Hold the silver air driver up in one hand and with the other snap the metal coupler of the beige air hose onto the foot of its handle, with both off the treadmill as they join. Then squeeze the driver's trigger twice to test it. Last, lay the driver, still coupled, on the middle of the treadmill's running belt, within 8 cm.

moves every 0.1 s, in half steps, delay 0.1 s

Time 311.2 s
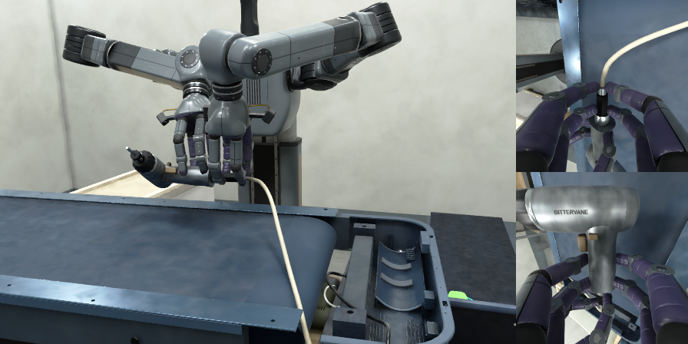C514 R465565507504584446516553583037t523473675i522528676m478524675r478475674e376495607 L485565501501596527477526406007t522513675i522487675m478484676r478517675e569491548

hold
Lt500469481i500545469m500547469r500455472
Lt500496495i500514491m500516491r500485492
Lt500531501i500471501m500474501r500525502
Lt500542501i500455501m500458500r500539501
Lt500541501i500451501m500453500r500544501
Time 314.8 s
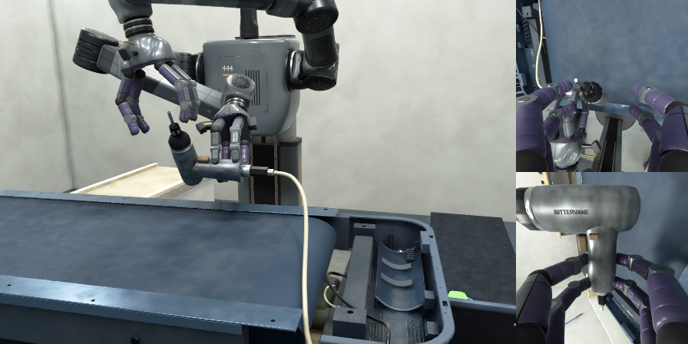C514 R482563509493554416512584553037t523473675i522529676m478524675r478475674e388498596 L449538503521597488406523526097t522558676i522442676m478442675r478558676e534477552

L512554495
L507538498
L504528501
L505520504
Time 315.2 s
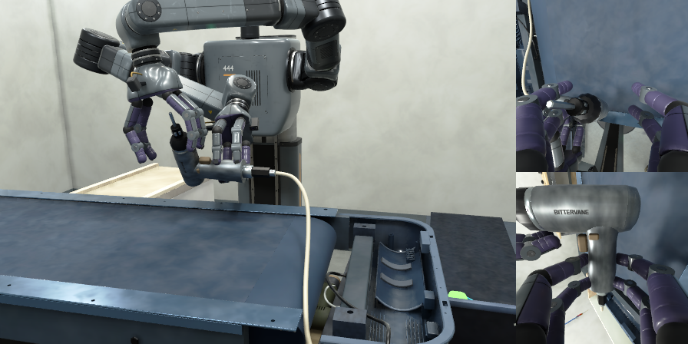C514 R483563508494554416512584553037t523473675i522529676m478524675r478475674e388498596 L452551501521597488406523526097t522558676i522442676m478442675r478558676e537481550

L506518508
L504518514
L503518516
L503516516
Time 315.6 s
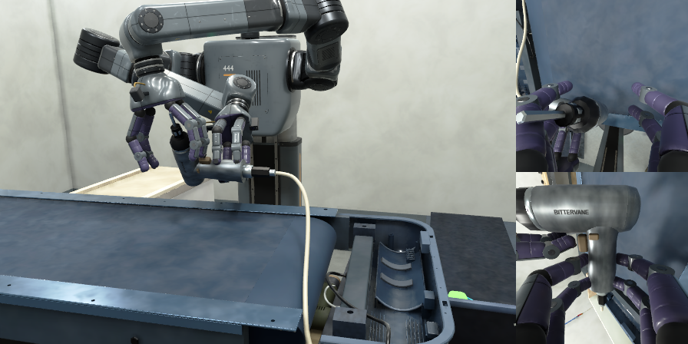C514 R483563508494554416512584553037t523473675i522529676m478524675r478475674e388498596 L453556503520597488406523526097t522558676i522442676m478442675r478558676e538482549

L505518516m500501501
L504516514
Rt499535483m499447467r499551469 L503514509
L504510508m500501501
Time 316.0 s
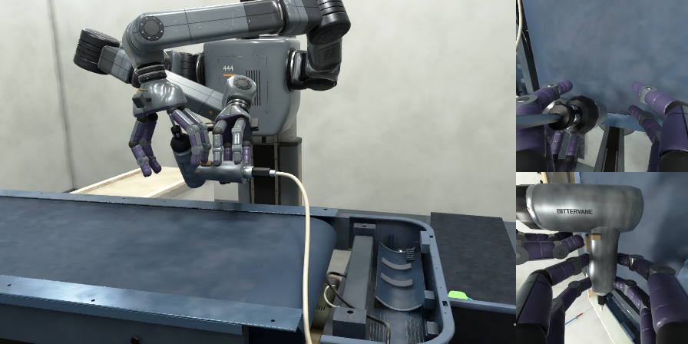C514 R483564509494554416513584553037t523475674i522530676m478525675r478476674e388499596 L454559505521597488406523526097t522558676i522442676m478442675r478558676e539483549

R496486499 Lm500502501
hold
hold
hold
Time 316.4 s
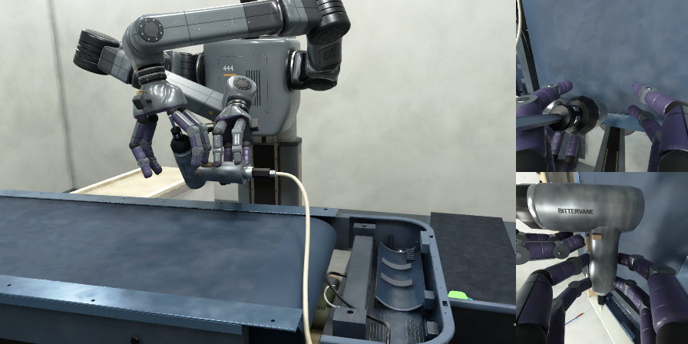C514 R483564509494554416514584553037t523475674i522531676m478525675r478477674e388499596 L454559505521597488407524527097t522558676i522442676m478442676r478558676e539483548

hold
hold
hold
Lm500501501
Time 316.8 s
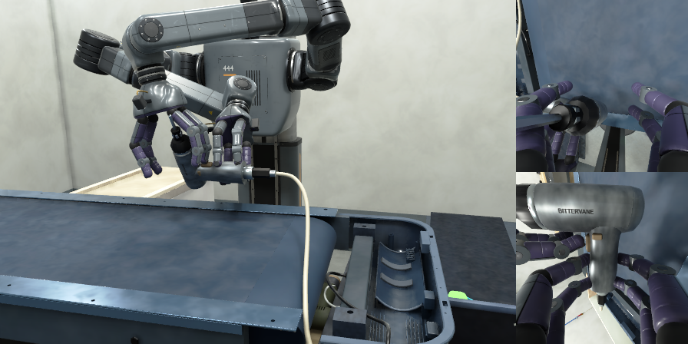C514 R483564509494554416514584553037t523475674i522531676m478525675r478477674e388499596 L454559505521597488407524527097t522558676i522442676m478442676r478558676e539483549

hold
hold
hold
hold
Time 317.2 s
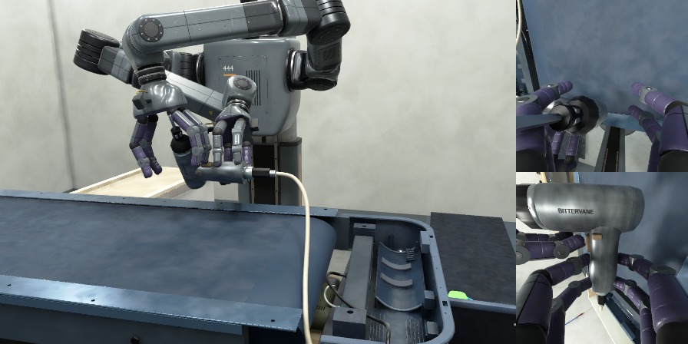C514 R483564509494554416514584553037t523475674i522531676m478525675r478477674e388499596 L454559505521597488407524527097t522558676i522442676m478442676r478558676e539483549

hold
hold
L500498500
L499490496
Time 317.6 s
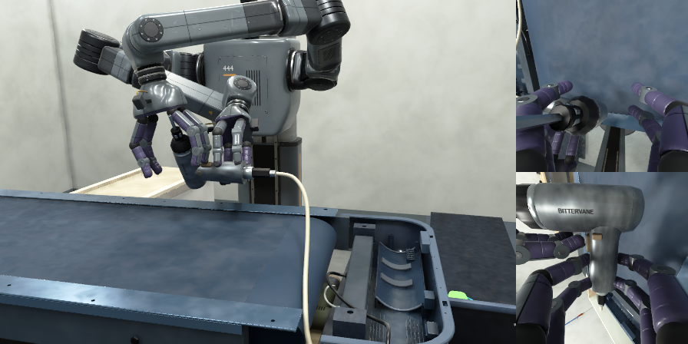C514 R483564509494554416514584553037t523475674i522531676m478525675r478477674e388499596 L454559505521597488407524527097t522558676i522442676m478442676r478558676e539483549

L497482489m500501501
L498476487
Rt499536482m500447468 L497478489
L498484493
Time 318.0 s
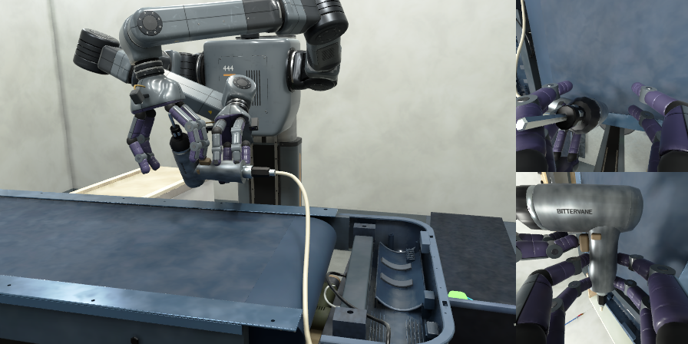C514 R483563508494554416513584552037t523474674i522530676m478525675r478476674e388499596 L453556503521597489406524526097t522558676i522442676m478443677r478558676e538483549

Lm500499499
hold
L502506507
L504516514
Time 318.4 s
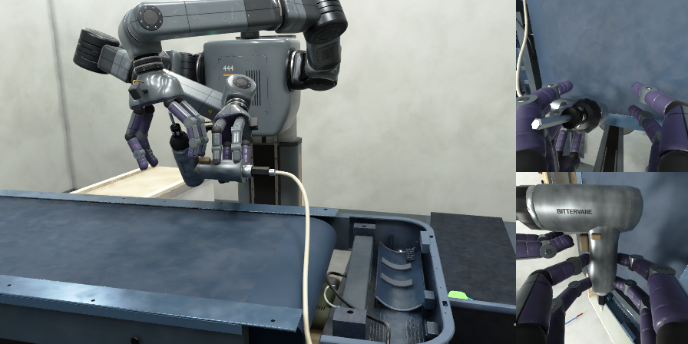C514 R483563508494554416512584553036t523475674i522530676m478525675r478476674e388498596 L453554502520597488406523526097t522558676i522442676m478443676r478558676e538482549

L505522518
L505522518
L505520516
L505516512
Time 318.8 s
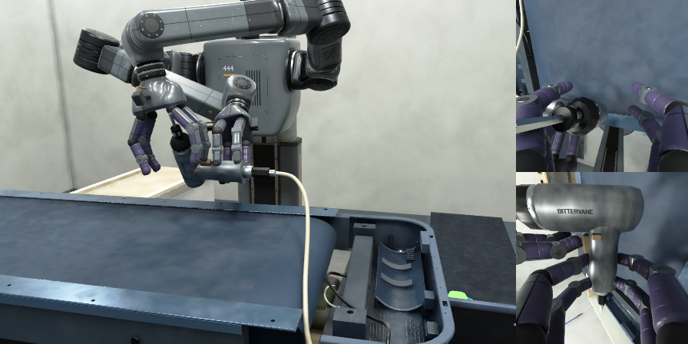C514 R483563509494554416513584553036t523475674i522531676m478525675r478477674e388499596 L453558504520597488406523526097t522558676i522442676m478441675r478558676e539483548

Lm500501501
L502506507
Lm500502501
hold
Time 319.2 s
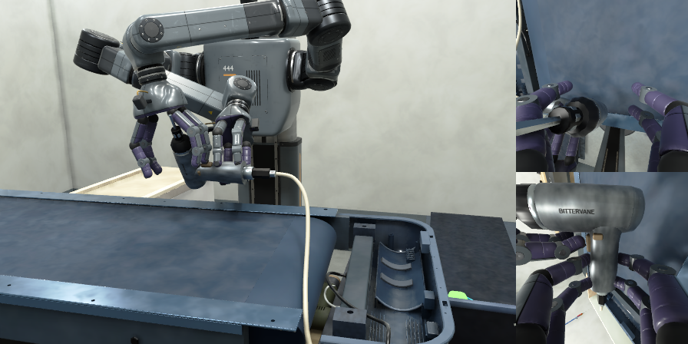C514 R483564509494554416513584553036t523476674i522531676m478526675r478477674e388499596 L454560505521597488407524527097t522558676i522442676m478442675r478558676e539483548

hold
Lm500502501
hold
hold
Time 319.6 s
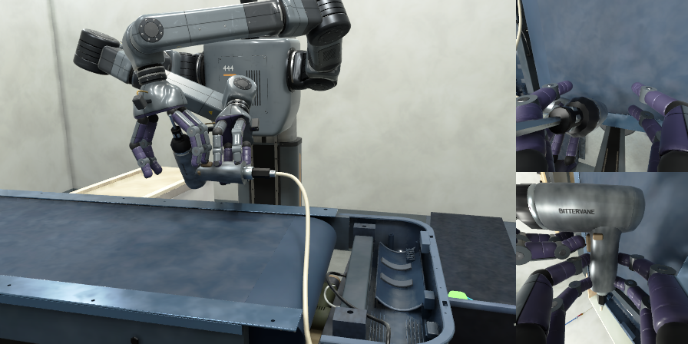C514 R483564509494554416513584553036t523476674i522531676m478526675r478477674e388499596 L454560505521597488407524527097t522558676i522442676m478442676r478558676e539483548

hold
hold
Lm500502501
hold
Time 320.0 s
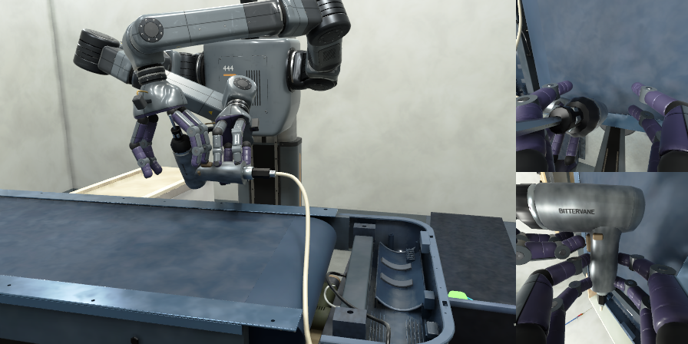C514 R483564509494554416513584553036t523476674i522531676m478526675r478477674e388499596 L454560505521597488407524527097t522558676i522442676m478442676r478558676e539483548

hold
hold
L500498500
L499490496
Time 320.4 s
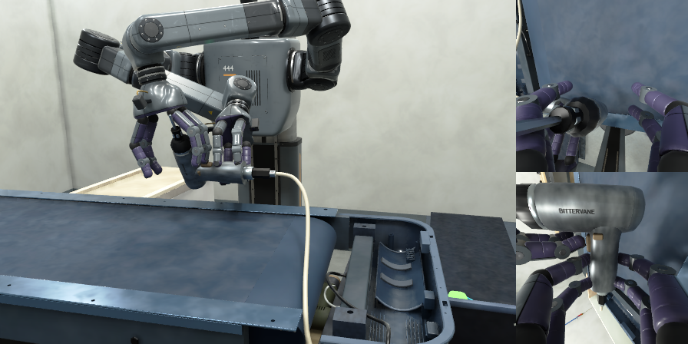C514 R483564509494554416514584553036t523476674i522531676m478526675r478477674e388499596 L454560505521597488407524527097t522558676i522442676m478442676r478558676e539483548

L497482491m500502501
L495478488
L497478489
L497476491m500500499
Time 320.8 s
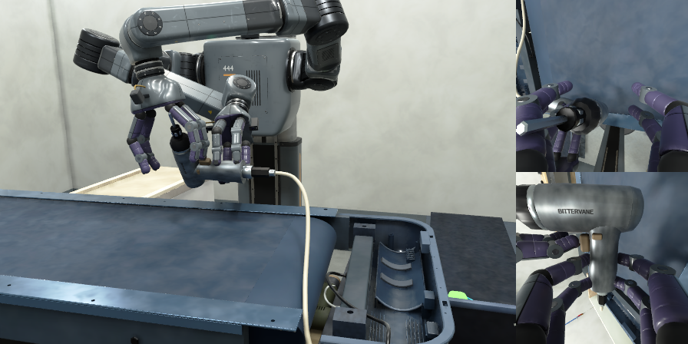C514 R483563508494554416513584552036t523475674i522531676m478526675r478477674e388499596 L453556503521597489406523526097t522558676i522442676m478443677r478558676e538483549

L497466497m500499499
L495452503
L498432508e494470513
R499494504 L503414509m500499500e499464516
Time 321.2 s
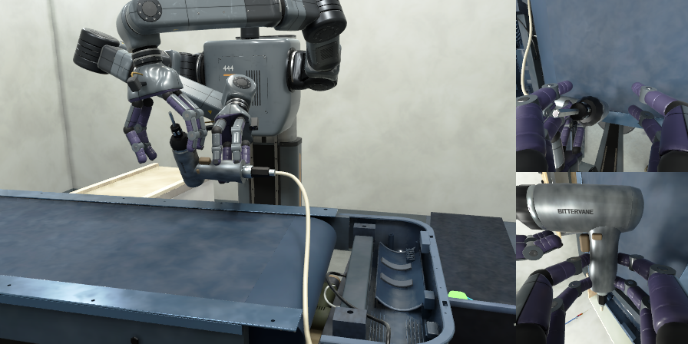C514 R483563508494554416512584553036t523475674i522531676m478526675r478477674e388498596 L452547502520597488406523526097t522558676i522442676m478443676r478558676e537479550

R491496503503500505500 L521408507e514466515
R477502501508500502500 L541420504e531470514
R446506493519498500500e457490535 L554444500
R416510488532498500500e442484551 L561466500
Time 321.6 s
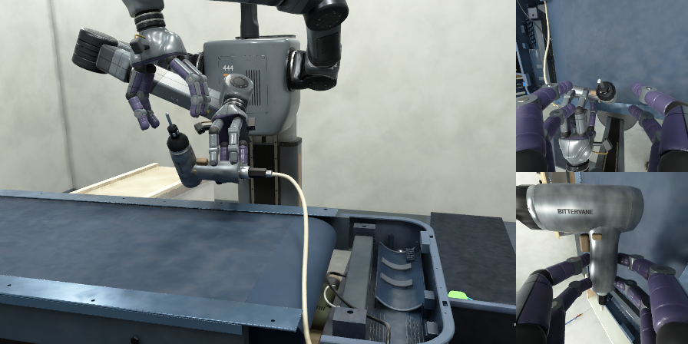C514 R480564508494556417513583555036t523475674i522531676m478526675r478477674e386498597 L456531503520597488406523526097t522558676i522442676m478443676r478558676e540473553

R398508484539498498500e445478556 L559482500
R398508484544498495500e455478551 L557488499
R400506483545498496500e469480538 L557486499
R402504484545498496500e481486526 L555484499
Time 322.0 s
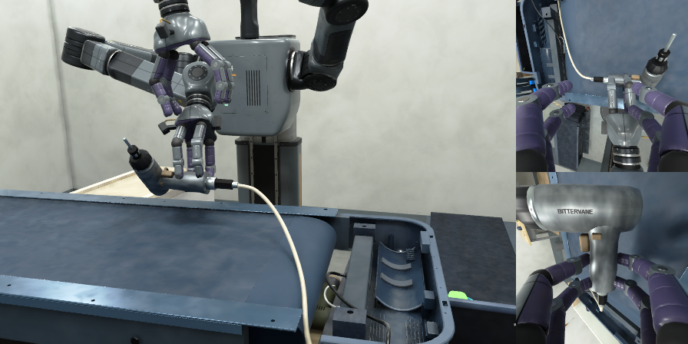C514 R460568505499577436515563576037t523475674i522531676m478526675r478477674e374496609 L469526502520597488406523526097t522558676i522442676m478443676r478558676e552471554

R402506484545498496500e493494510 L546482500
R402510484547498496500e504502495 L534480500
R402514484545498497500e515510480 L516486501
R404518484543496497500e522516471
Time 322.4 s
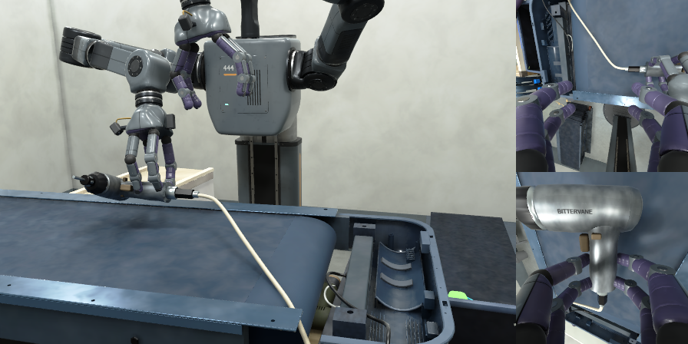C514 R439572502507594466518532593037t523475674i522530676m478525675r478477674e371496612 L479522501520597488406522526097t522558676i522442676m478443676r478558676e561470556

R412526487537496497500e524518470
R421530490527498500500e521524473
R441532494515498505500e514520483
R463528497e503512497
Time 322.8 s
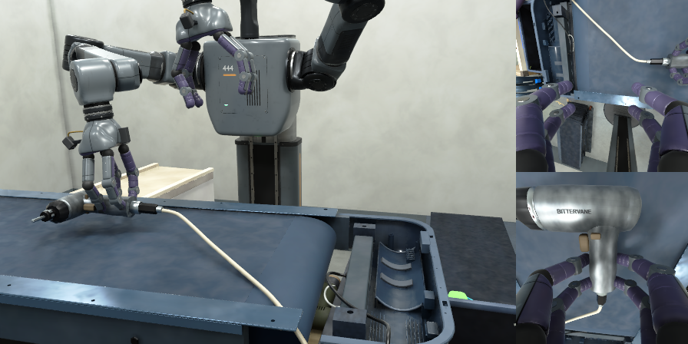C514 R420580499513599494517504598037t523474675i522530676m478525675r478477674e376502606 L480522501520597488406523526097t522558676i522442676m478443676r478558676e561470556

R483520501e499504502
R492512504e499500502
R497506501e501496503
R499502502e502496501
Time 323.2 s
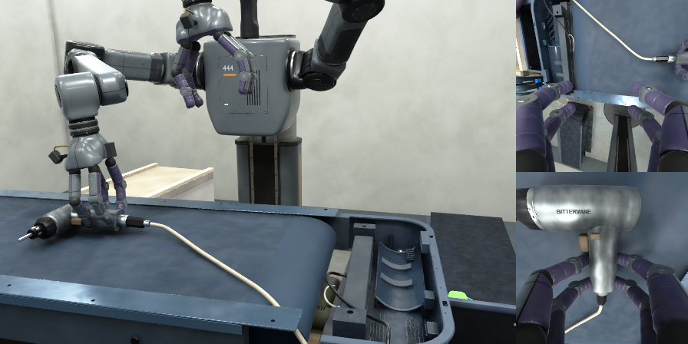C514 R414586499513599496517502599037t523474675i522530676m478525675r478477674e376505605 L480522501520597488406523526097t522558676i522442676m478443676r478558676e561470556

R499496502e502494501
Re499498502
Re499498502
hold
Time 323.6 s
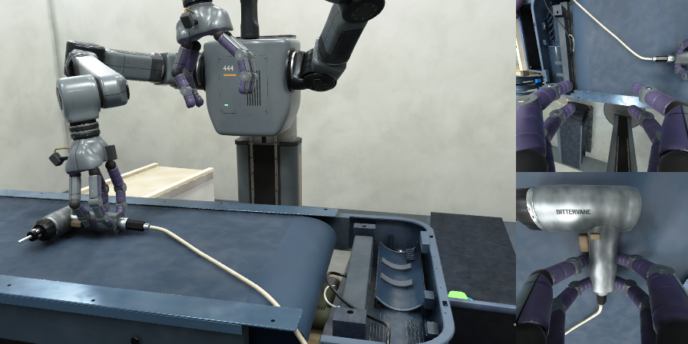C514 R414587499512599496517502599037t523474675i522530676m478525675r478477674e376505604 L480522501520597488406523526097t522558676i522442676m478443676r478558676e561470556

L501498503
R501500503498500499500t499529487i500455479m500458479r500540480
Rt500510496i500483495m500484495r500515495
R501498503t500499500i500501500m500501500r500499500
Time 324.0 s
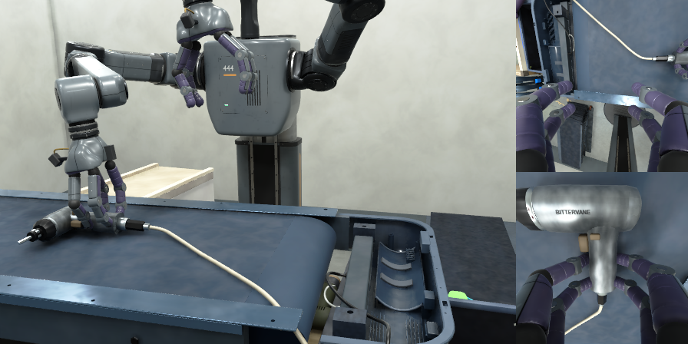C514 R414587499513599496517502598037t523474675i522530676m478525675r478476674e376505605 L480522501520597488406523526097t522558676i522442676m478443676r478558676e561470556

R501496503499498502500t500499500i500502500m500502500r500499500
Rt500499499i500504500m500504500r500499499e503488499
R499496502t500498499i500504500m500504500r500498499
R501494503t500488500i500511499m500514500r500486500
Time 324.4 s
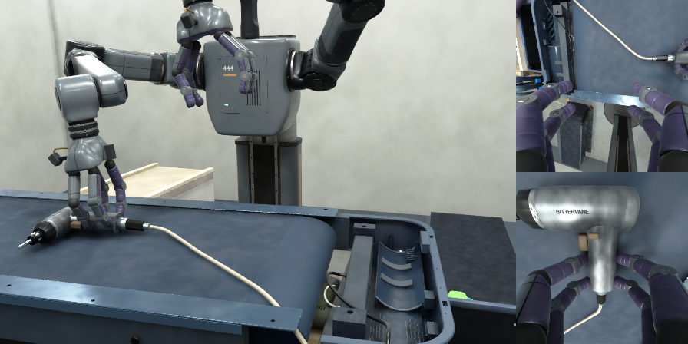C514 R414587499513599496516502599044t523470675i522533676m478528676r478473675e376504605 L480522502520597488406523526097t522558676i522442676m478443676r478558676e561470556

R499492502t500478501i500517499m500521500r500477501
R500484500t499476501i500521499m500525500r500474501
R500466500i500515500
R502448501
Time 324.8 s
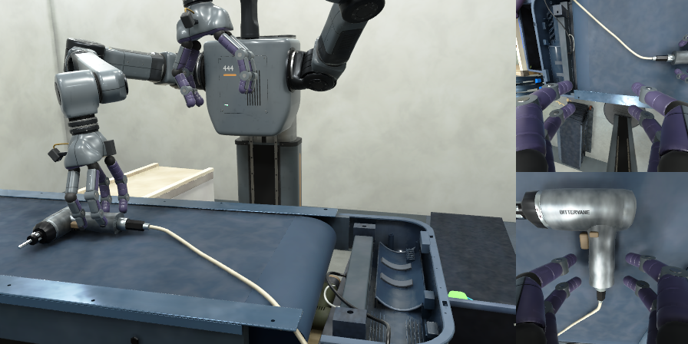C514 R414584499513599496516502599086t522446676i522552676m478551676r478449676e376503605 L480522502520597488406523526097t522558676i522442676m478443676r478558676e561470556

R502432501r500496500
R502422501e506468502
R500426500
R501436498
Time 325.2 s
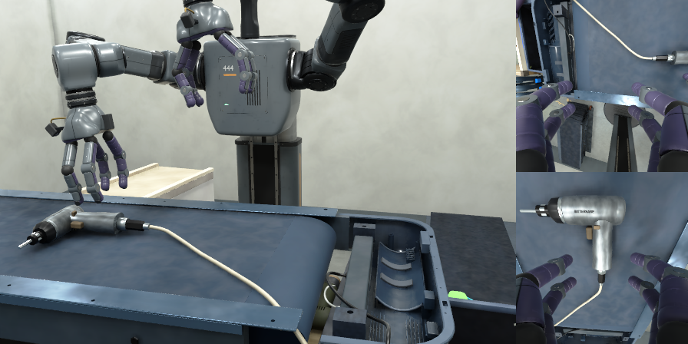C514 R414569499513599495516503599094t522443676i522556676m478557676r478443676e376498606 L480522502520597488406523526097t522558676i522442676m478443676r478558676e561470556

R501454498
R500470500
R502486501
hold
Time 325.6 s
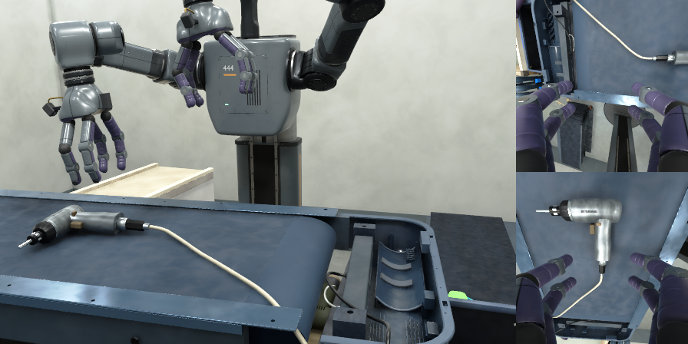C514 R415560499513599495516503599095t522443676i522557676m478557676r478443676e377495606 L480522502520597488406523526097t522558676i522442676m478443676r478558676e561470556

hold
hold
hold
hold
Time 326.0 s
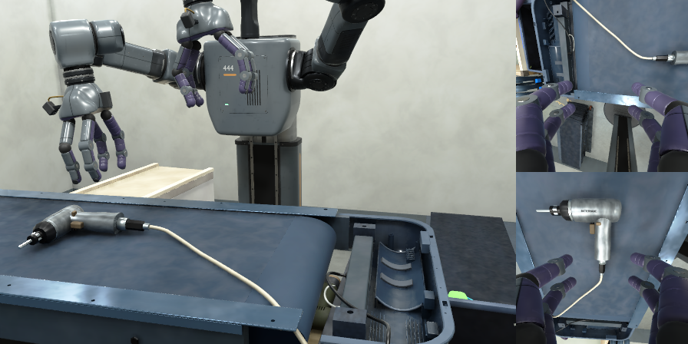C514 R415560499513599496516502599095t522443676i522557676m478557676r478443676e377495606 L480522502520597488406523526097t522558676i522442676m478443676r478558676e561470556

hold
hold
hold
hold
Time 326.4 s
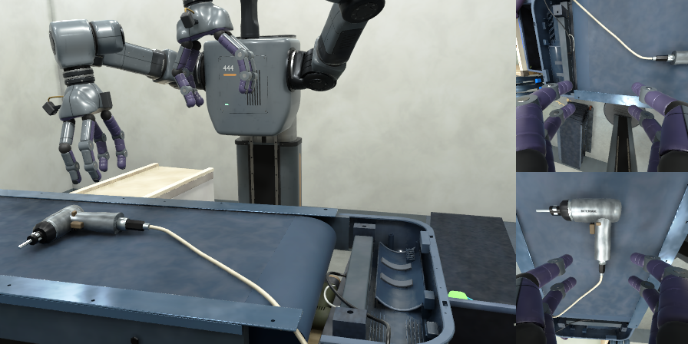C514 R415560499513599496516502599095t522443676i522557676m478557676r478443676e377495606 L480522502520597488406523526097t522558676i522442676m478443676r478558676e561470556

done
